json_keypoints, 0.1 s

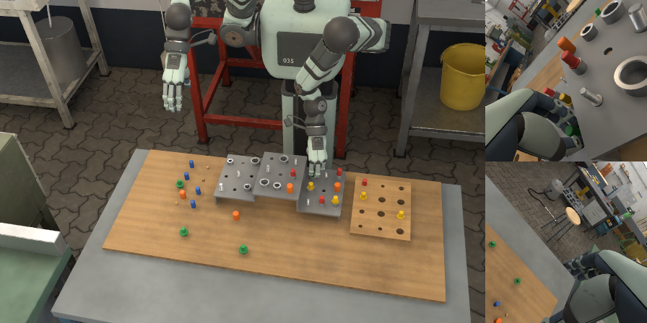R 503 -253 1253, 0 0 -100, 100 0 0, 81, tips 13 -10 103, 18 89 104, 3 90 105, -11 90 102. L 399 83 920, 3 -1 -100, -96 -26 -2, 10, tips 12 -26 105, 20 -48 105, 4 -49 104, -8 -35 49. Base. Camera 1514 213 2103, -67 -21 -71, -23 97 -7
{"right": {"points": [503.3, -252.7, 1373.4, 452.9, -252.6, 1253.4, 553.5, -252.6, 1253.3], "thumb": [12.5, -10.3, 103.3], "index": [17.8, 89.0, 104.3], "middle": [3.3, 89.6, 105.3], "ring": [-10.6, 89.9, 102.2]}, "left": {"points": [395.7, 83.9, 1040.4, 384.3, 78.7, 920.1, 413.4, 86.7, 920.8], "thumb": [11.6, -25.5, 104.6], "index": [19.7, -47.5, 104.7], "middle": [4.5, -48.9, 104.4], "ring": [-8.3, -35.1, 48.8]}, "base": [0.0, 0.0, 0.000]}

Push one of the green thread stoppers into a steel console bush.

{"right": {"points": [503.5, -252.5, 1373.0, 453.0, -252.4, 1253.1, 553.6, -252.4, 1252.9]}, "left": {"points": [395.6, 85.8, 1055.6, 376.8, 78.7, 935.1, 420.9, 90.8, 936.2], "thumb": [12.1, -18.4, 104.6], "index": [19.7, -58.6, 104.7], "middle": [4.5, -58.0, 104.9], "ring": [-8.3, -34.1, 51.8]}, "base": [-0.2, 0.0, 0.000]}
